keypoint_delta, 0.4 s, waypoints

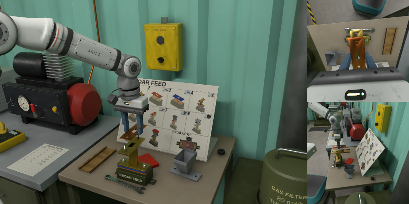R -90 421 797, 1 100 1, -90 0 44, 43. Camera 612, -2 38 93, 100 5 0

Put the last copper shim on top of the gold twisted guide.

R492519485490501505510500496
